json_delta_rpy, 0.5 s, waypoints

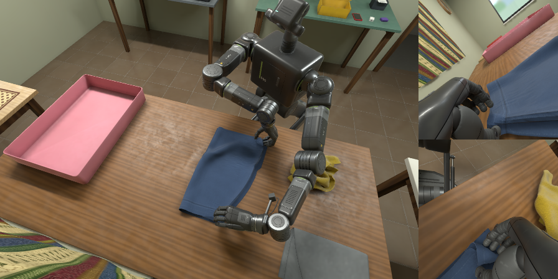R 292 167 39, 28 -24 -93, -71 60 -37, 36, tips 15 21 124, 21 72 126, 4 72 125, -13 72 122, -28 75 109. L 686 339 41, 26 -40 -88, -53 70 -48, 32, tips 15 -23 124, 21 -70 125, 4 -70 125, -13 -71 121, -27 -72 110. Base. Camera 873 459 870, -36 -44 -82, -79 62 2

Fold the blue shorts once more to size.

{"right": {"position": {"x": -16.4, "y": 18.2, "z": -4.0}, "rotation": {"roll": 6.8, "pitch": 7.4, "yaw": -0.1}, "grip": 0.37, "thumb": {"thumb_x": 0.0, "thumb_y": -0.1, "thumb_z": 0.1}, "index": {"index_x": 0.0, "index_y": -0.1, "index_z": 0.0}, "middle": {"middle_x": -0.1, "middle_y": 0.6, "middle_z": 0.1}, "ring": {"ring_x": 0.0, "ring_y": 0.4, "ring_z": 0.0}, "little": {"little_x": 0.2, "little_y": -0.2, "little_z": -0.1}}, "left": {"position": {"x": -12.5, "y": 14.5, "z": 11.5}, "rotation": {"roll": 2.7, "pitch": 4.4, "yaw": 5.6}, "grip": 0.33, "thumb": {"thumb_x": -0.1, "thumb_y": -0.2, "thumb_z": 0.0}, "index": {"index_x": 0.0, "index_y": 0.1, "index_z": 0.0}, "middle": {"middle_x": 0.0, "middle_y": -0.4, "middle_z": 0.0}, "ring": {"ring_x": 0.2, "ring_y": 1.1, "ring_z": 0.0}, "little": {"little_x": 0.1, "little_y": -0.1, "little_z": 0.0}}, "base": {"forward": 0.3, "left": -0.3, "turn_left": 0.0}}
